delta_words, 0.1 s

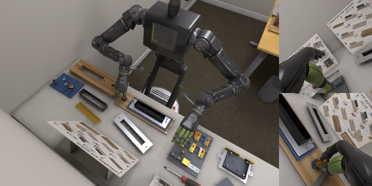R -75 936 626, -5 100 0, -16 -1 -99, 4, tips 16 36 124, 24 53 125, 6 57 125, -10 43 56, -22 42 51. L 222 855 324, -30 86 -40, 53 50 68, 96, tips 15 12 123, 21 -106 124, 4 -106 125, -13 -107 122, -28 -104 102. Base. Camera 1007, 2 83 56, 100 -3 0

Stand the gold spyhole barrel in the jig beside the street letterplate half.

R down 8 tipnear 1 tipright 1 close 4t501515495i498495498m499490495r500500500l501500500 L right 0 tipaway 0t500500500 B500500500
